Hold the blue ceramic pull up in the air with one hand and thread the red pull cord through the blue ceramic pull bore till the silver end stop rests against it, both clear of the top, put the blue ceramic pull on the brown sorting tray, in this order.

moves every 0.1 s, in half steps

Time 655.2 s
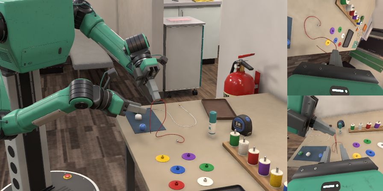C521 R496618527582540540543501410031e374636539 L508612532532570436530428437000e492619649

hold
hold
hold
hold
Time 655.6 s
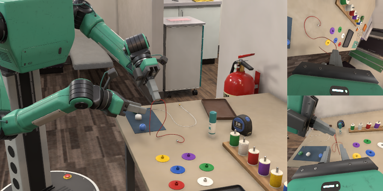C521 R496618527582540540543501410031e374636539 L508612532532570436530428437000e492619649

hold
hold
hold
hold
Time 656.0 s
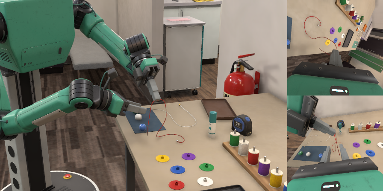C521 R496618527582540540543501410031e374636539 L508612532532570436530428437000e492619649

hold
hold
hold
hold
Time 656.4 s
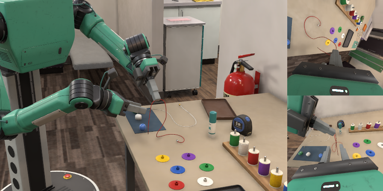C521 R496618527582540540543501410031e374636539 L508612532532570436530428437000e492619649

hold
hold
hold
hold
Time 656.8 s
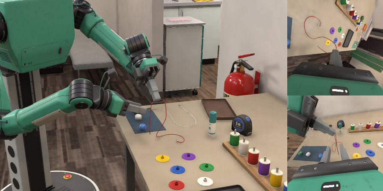C521 R496618527582540540543501410031e374636539 L508612532532570436530428437000e492619649

hold
hold
hold
hold
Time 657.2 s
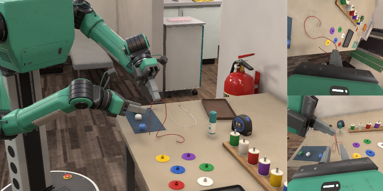C521 R496618527582540540543501410031e374636539 L508612532532570436530428437000e492619649

hold
hold
hold
hold
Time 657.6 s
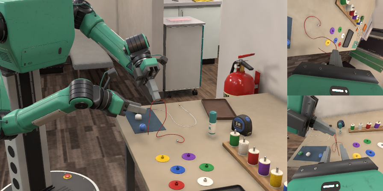C521 R496618527582540540543501410031e374636539 L508612532532570436530428437000e492619649

hold
hold
hold
hold
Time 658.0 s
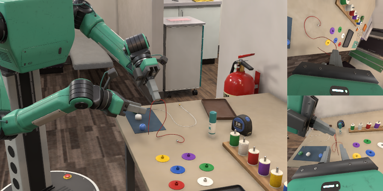C521 R496618527582540540543501410031e374636539 L508612532532570436530428437000e492619649

hold
hold
hold
hold
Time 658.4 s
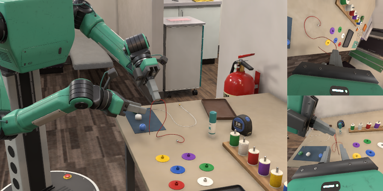C521 R496618527582540540543501410031e374636539 L508612532532570436530428437000e492619649

hold
hold
hold
hold
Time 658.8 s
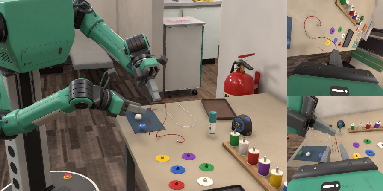C521 R496618527582540540543501410031e374636539 L508612532532570436530428437000e492619649

hold
hold
hold
hold
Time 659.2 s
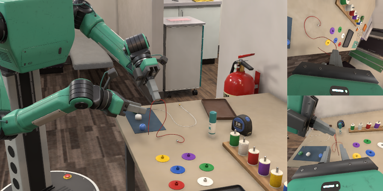C521 R496618527582540540543501410031e374636539 L508612532532570436530428437000e492619649

hold
hold
hold
hold
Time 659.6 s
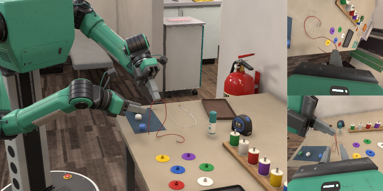C521 R496618527582540540543501410031e374636539 L508612532532570436530428437000e492619649

hold
hold
hold
hold
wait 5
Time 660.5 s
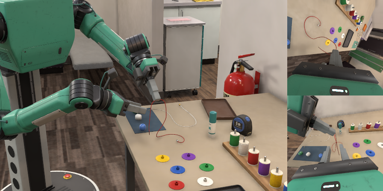C521 R496618527582540540543501410031e374636539 L508612532532570436530428437000e492619649

R503502503498500500497
R509506504
R519512507
R525516508500500500491
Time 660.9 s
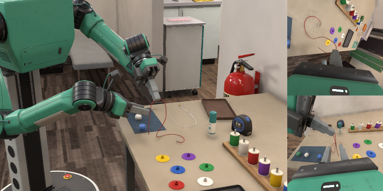C521 R499621528582540540543500410020e375636540 L508612532532570436530428437000e492619649

R527514509
R522508510
R516504510
R510502509500500500481
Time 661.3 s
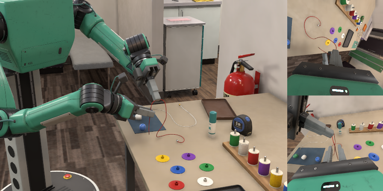C521 R504623529582541540543500410009e378635541 L508612532532570436530428437000e492619649

hold
hold
hold
L498498501500500500514
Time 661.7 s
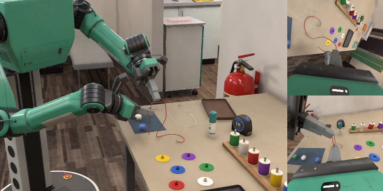C521 R504623530582541540543500410000e379635541 L508612532532570436530428437000e492619649

hold
hold
L500498502
L499496504500500500507
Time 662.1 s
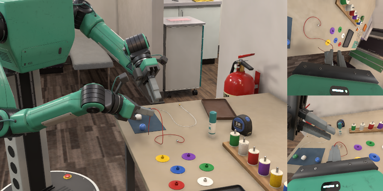C521 R504623530582541540543500410000e379635541 L508612532531570436530428437021e492619649

L500492510
L500486516500500500510
L500486527501508496500
R500498502 L498488533504518491503
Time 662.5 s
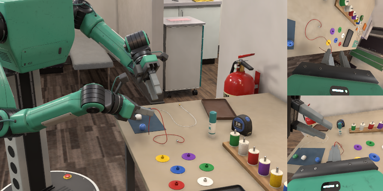C521 R504623529582541540543500410000e379635541 L508610536530570435526428435034e494619652

L496502534509534482500
L492514531513548474503
L490524533513556470500
L488524532512560470503
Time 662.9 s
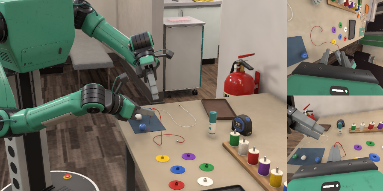C521 R504623530582541540543500410000e379635541 L507614543520571432486433427040e500617662

L488526532510560469500
L488524532508560467503
L488524532506558467500
L488524532502560467503
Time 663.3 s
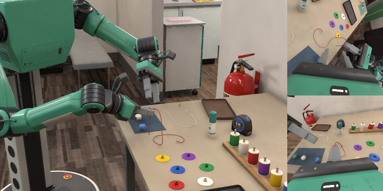C521 R504623530582541540543500410000e379635541 L504619550507571430441446440046e505614673

L488526532500560467500
L488526532500558467503
L488526532496560466500
L488526530494560466503
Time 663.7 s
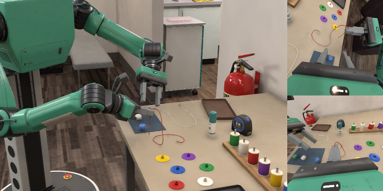C521 R504623530582541540543500410000e379635541 L502626557493570429410465475052e508612684

L488524530492558467500
L488524530490558467503
L488526532488558466500
L487528528487556468500
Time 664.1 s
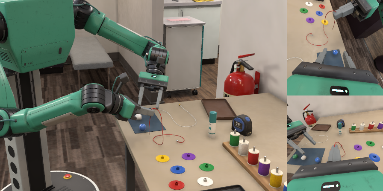C521 R504623530582541540543500410000e379635541 L500632563479568429402489518055e509612693

L486534515489542477500
L487540501492528484500
L489538493496516491500
L492528490
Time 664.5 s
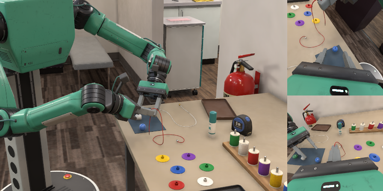C521 R504623530582541540543500410000e379635541 L498640563473567431407500536055e507614694

L494514492
hold
hold
hold
L497504497500500500496
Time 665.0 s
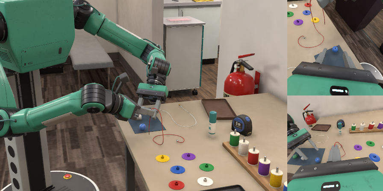C521 R504623530582541540543500410000e379635541 L498641563473567431407500536055e507615693

L494514492500500500488
L489524485
L488530481500500500495
L487528478
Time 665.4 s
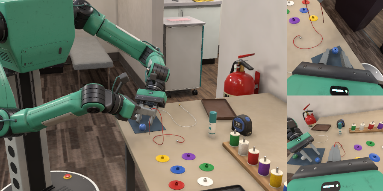C521 R504623530582541540543500410000e379635541 L496647559472567431407499537038e505617690

L490522481
L493512486
L494506490498500500462
L497502497
